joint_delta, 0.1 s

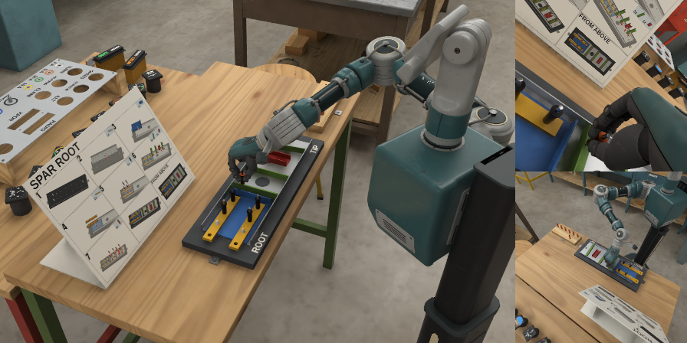R joints 93 12 -104 105 48 -64 76, 497 161 61, 7 -1 -100, 85 52 5, 1, tips 16 39 124, 24 53 125, 6 56 126, -10 41 58, -22 41 53. Torso joints 695. Base. Camera -437 768 1013, 63 -44 -64, -58 -82 0

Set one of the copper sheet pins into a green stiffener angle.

R494500496498495503501499t501517493i498493497m500490495r500501498l500500499 B500500500
